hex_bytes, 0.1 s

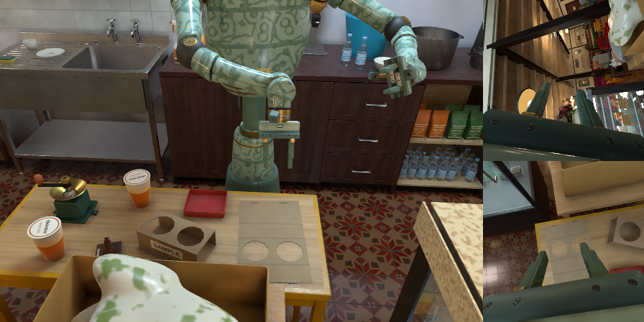R 104 601 858, -1 88 -47, -100 0 2, 56. L 385 382 929, -63 -19 -76, 26 87 -43, 44. Base. Camera 936, 0 57 82, 100 0 0

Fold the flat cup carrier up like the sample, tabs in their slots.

7CF8028618008008007E282E8647F6800800800990800800800
